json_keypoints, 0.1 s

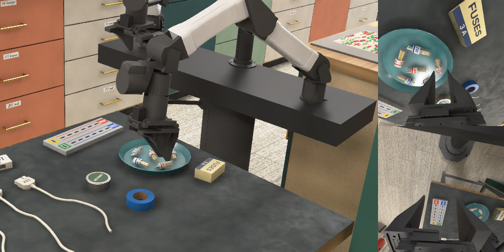R 322 -102 190, 2 -5 -100, -7 100 -6, 75. L 528 161 43, 21 8 -97, 32 94 15, 29. Camera 1528 945 697, -74 -53 -41, -61 79 8
{"right": {"points": [318.9, -95.4, 310.0, 324.8, -149.3, 192.9, 318.3, -54.6, 187.5]}, "left": {"points": [502.6, 151.1, 159.5, 535.5, 183.8, 46.1, 520.1, 137.8, 39.0]}}

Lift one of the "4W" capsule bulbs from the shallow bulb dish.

{"left": {"points": [505.3, 149.9, 149.8, 539.3, 182.3, 36.7, 523.8, 136.3, 29.5]}}
